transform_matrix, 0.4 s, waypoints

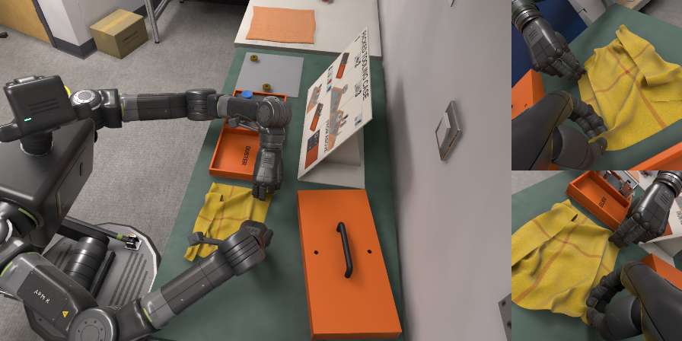R 639 -78 17, -1 -1 -100, 6 100 -1, 0, tips 16 41 122, 23 56 125, 6 56 124, -10 43 56, -22 42 51. L 642 104 21, 0 -1 -100, -2 100 -1, 0, tips 16 -42 122, 24 -57 125, 6 -55 124, -10 -43 56, -22 -42 51. Base. Camera 733 -518 862, -11 63 -77, 98 17 0
right matrix: -0.998 0.064 -0.009 0.639 0.065 0.998 -0.007 -0.078 0.008 -0.008 -1.000 0.017; gripper: 0.000; thumb: 0.016 0.041 0.122; index: 0.023 0.056 0.125; middle: 0.006 0.056 0.124; ring: -0.010 0.043 0.056; little: -0.022 0.042 0.051
left matrix: -1.000 -0.018 -0.003 0.642 -0.018 1.000 -0.012 0.104 0.003 -0.012 -1.000 0.021; gripper: 0.000; thumb: 0.016 -0.042 0.122; index: 0.024 -0.057 0.125; middle: 0.006 -0.055 0.124; ring: -0.010 -0.043 0.056; little: -0.022 -0.042 0.051
base: 0.000 0.000 0.000

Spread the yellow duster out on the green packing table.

right matrix: -0.998 0.067 -0.010 0.640 0.067 0.998 0.001 -0.085 0.010 0.000 -1.000 0.016; thumb: 0.017 0.049 0.119; index: 0.022 0.051 0.122; middle: 0.006 0.052 0.122; ring: -0.011 0.043 0.056; little: -0.021 0.041 0.051
left matrix: -1.000 -0.016 -0.003 0.642 -0.016 1.000 -0.004 0.098 0.003 -0.004 -1.000 0.021; thumb: 0.017 -0.049 0.120; index: 0.023 -0.052 0.123; middle: 0.006 -0.050 0.122; ring: -0.011 -0.043 0.056
base: 0.000 -0.003 -0.001
